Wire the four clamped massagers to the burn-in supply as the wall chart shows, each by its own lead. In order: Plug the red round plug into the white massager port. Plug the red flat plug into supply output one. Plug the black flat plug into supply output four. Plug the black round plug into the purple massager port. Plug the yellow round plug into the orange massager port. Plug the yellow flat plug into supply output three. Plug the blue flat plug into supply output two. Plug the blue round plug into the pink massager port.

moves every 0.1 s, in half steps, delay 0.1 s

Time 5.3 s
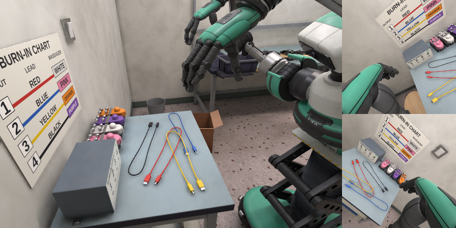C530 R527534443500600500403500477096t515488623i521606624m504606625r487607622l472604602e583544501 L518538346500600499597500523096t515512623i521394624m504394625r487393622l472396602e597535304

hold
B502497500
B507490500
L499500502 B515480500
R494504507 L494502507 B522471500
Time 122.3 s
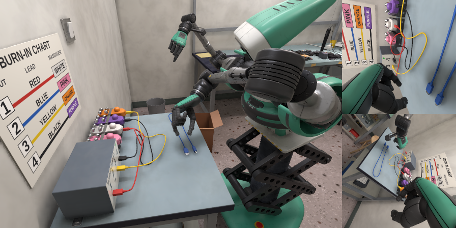C530 R500565509458591505488500401011t515528624i515566626m507543574r490540566l479539559e571582555 L505603391500570429600500501015t515475624i515432626m506457574r490460566l479461559e549538346

L510544509499478498500e473520540
L501534502500488500500e482520520
L500520500e491510508
hold
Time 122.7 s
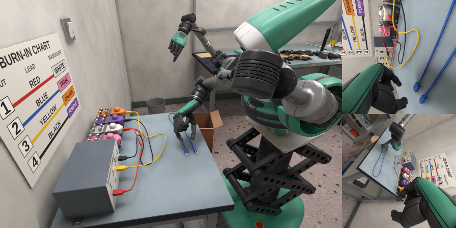C530 R500565509458591505488500401011t515528624i515566626m507543574r490540566l479539559e571582555 L507611392511570430599500515015t515475624i515432626m506457574r490460566l479461559e544540355

hold
hold
L497512497501498498500
L493526496
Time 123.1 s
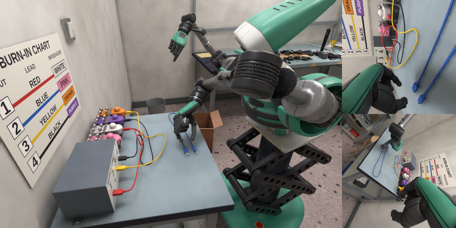C530 R501565509458591505488500401011t515528624i515566626m507543574r490540566l479539559e571582555 L507612392511570430599500516015t515475624i515432626m506457574r490460566l479461559e544541355

L492540498500496500500
L494544498
L496540499
L498530499
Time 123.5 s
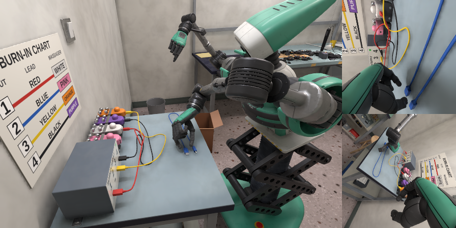C530 R500565509458591505488500401011t515528624i515566626m507543574r490540566l479539559e571582555 L506619392513570430598499518015t515475624i515432626m506457574r490460566l479461559e541544356

L500516500
hold
hold
hold
hold
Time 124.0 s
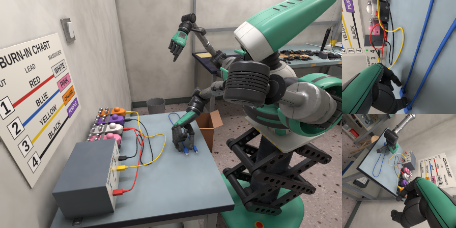C530 R501565509458591505488500401011t515528624i515566626m507543574r490540566l479539559e571582555 L505622392512570430598500518015t515474624i515432626m506457574r490460566l479461559e540547357

Lt500496500i500506500
hold
Lt501496500i501507500
Lt500496500i501508499
Lt500496500i501509499
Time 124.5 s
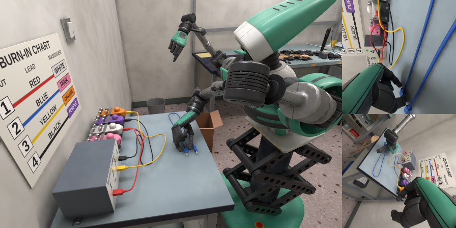C530 R500565509458591505488500401011t515528624i515566626m507543574r490540566l479539559e571582555 L505622392512570430598500518008t515470624i515435626m506457574r490460566l479461559e540547357

Li501509499
Lt500496500i501509499
Lt500496500i501509499
Lt500497499i501508498
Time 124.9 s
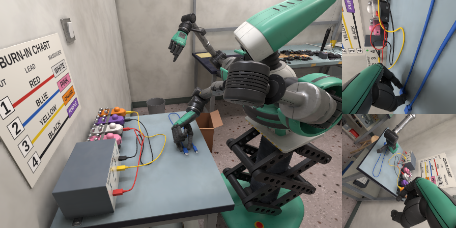C530 R500565509458591505488500401011t515528624i515566626m507543574r490540566l479539559e571582555 L505622392512570430598500518004t515467625i515439627m506457574r490460566l479461559e540547357

Lt501493498i502512496m500500498r500499498l500500498
Lt501489496i503516494m500500497r500500497
Lm500500497r500500497l501500497
Lt501488496m500500497r500500497
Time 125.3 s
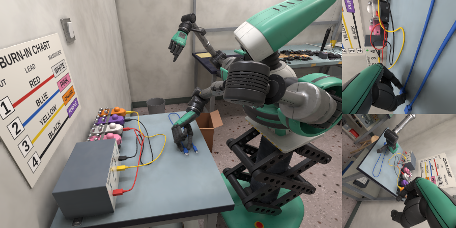C530 R500565509458591505488500401011t515528624i515566626m507543574r490540566l479539559e571582555 L505622392512570430598500518003t515466624i515440626m506457571r490460563l479461557e540547357

Lm500500497r500500497l501499498
Lm500500497r500500497l500500498
hold
Lm500500497r500499497l500500498
hold
L502494499m500500497r500499497l500499498
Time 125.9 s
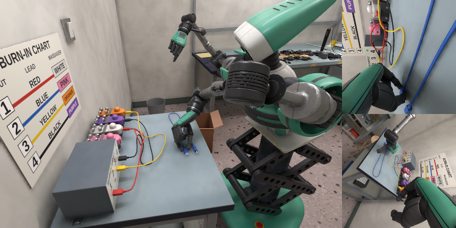C530 R501565509458591505488500401011t515528624i515566626m507543574r490540566l479539559e571582555 L505622392512570430598500518002t515466624i515440626m506456567r490459559l479460554e540547357

L502482499501502498500
L502462501500504500500t501490497i502513496m500499498r500499498l500499498e514474494
L502440501500506500500t501494499i501509498l500499499e522462488
L497422495500514500500t501495499i501508498m500499500r499499501l500499500e533456474
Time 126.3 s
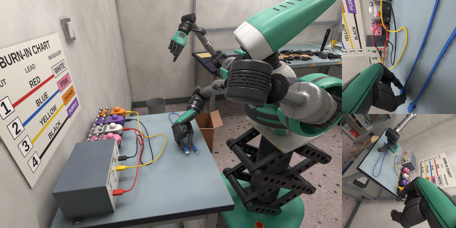C530 R500565509458591505488500401011t515528624i515566626m507543574r490540566l479539559e571582555 L505617392511570430599500516003t515467624i516441626m507456564r490458556l478459551e543542356

L489414486501524498500t501494499m500500502l500500502e543456454
L479428473501534498500t501492498r500500502
L470456460502544501500m500501502r500500502
L463482449502552501500t501491498r500500501
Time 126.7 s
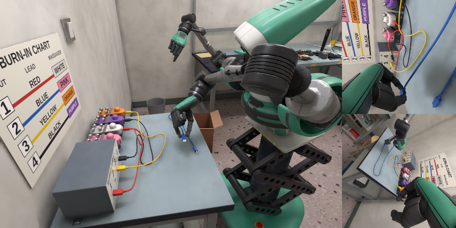C530 R501565509458591505488500401011t515528624i515566626m507543574r490540566l479539559e571581555 L503603389501570429600499501004t515468625i516441626m507455565r490458558l478459553e549536348

L460494444500554500500t501490497i501509497
L460498444500554500500t501489497i501511497m500499498r500499498l501500499e569522404
L462500445499554502500t502488496i502512496e576530408
L460500444501554502500t501487496i502514495m500499498r500499498l500500498e582540410
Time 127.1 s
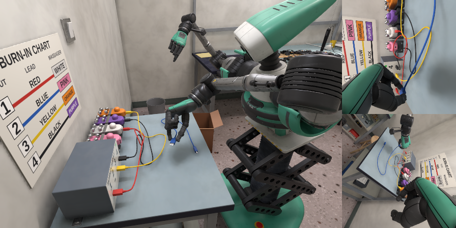C530 R500565509458591505488500401011t515528624i515566626m507543574r490540566l479539559e571582555 L494601379476571433594499465003t515467624i515441626m507456566r490458558l478459553e561538329

L459502442502554501500m500500498e581550418
L459500442502556499500t501488496l500499499
L461502442502556499500r500500499e569558444
L459502442502554501500e557554457
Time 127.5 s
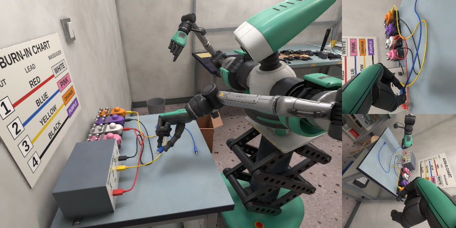C530 R501565509458591505488500401011t515528624i515566626m507543574r490540566l479539559e571582555 L484601367451571449571499429004t515467624i516441626m507455563r490457556l478458551e580550310

L459502442502550501500e542536473
L460500444502548501500e526524485
L461498449502546501500e509524490
L458500452499544502500e495540490
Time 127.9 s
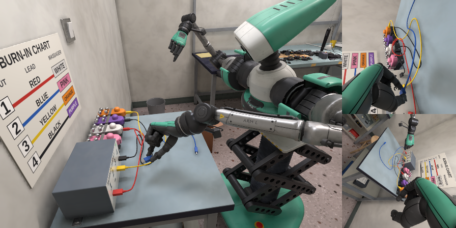C530 R501565509458591505488500401011t515528624i515566626m507543574r490540566l479539559e571582555 L476602357437572470542499409004t515467624i516442626m507455563r490457556l478458551e586556306

L454502459499540502500
L453512469500534500500
L457512483502526501500
L464514493501518502500
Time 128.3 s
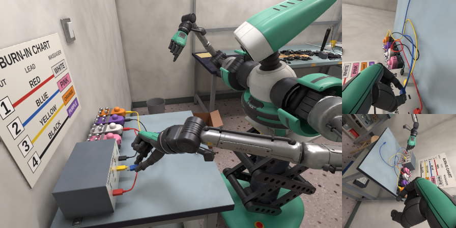C530 R501565509458591505488500401011t515528624i515566626m507543574r490540566l479539559e571582555 L467603350431572487518499402004t515467624i516442626m507455563r490457556l478458551e579564307

L478508497t502489497i502511497
Lt501492498i501508498
Lt501493498i501507498m500500502r500500501l501501501
Lr500501502l501501502
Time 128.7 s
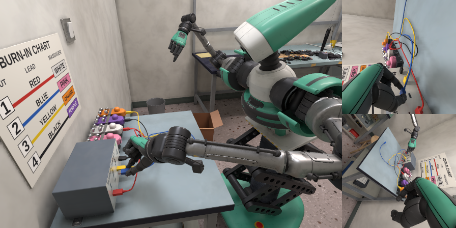C530 R500565509458591505488500401011t515528624i515566626m507543574r490540566l479539559e571582555 L463604350430571492512500401004t516467624i515441626m507455563r490457556l478458551e577565308

Lm500501503r500501502
L500508500500502500500r500501502l500501502
L500524500502508499500
L496538501503510497500
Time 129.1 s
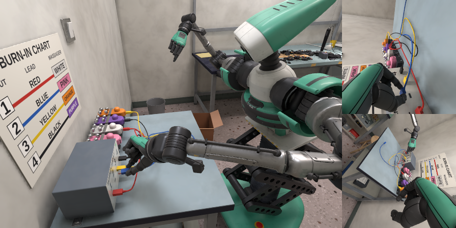C530 R500565509458591505488500401011t515528624i515566626m507543574r490540566l479539559e571582555 L463605350430571492512500401004t516467624i515441626m507456566r490458558l479459553e577565308

L489540501503508497500
L485530500502506499500e479508508
L486516498e483502507
L488504498
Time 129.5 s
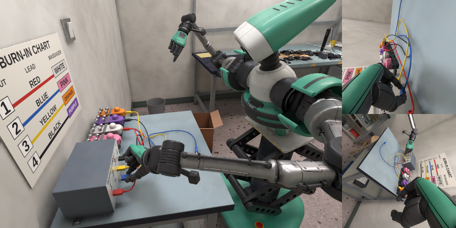C530 R500565509458591505488500401011t515528624i515566626m507543574r490540566l479539559e571582554 L461612350431573498505502400003t516467624i515441626m507456566r490458559l478460554e573569309

L490500499
L490500497
L492500498
L494500498
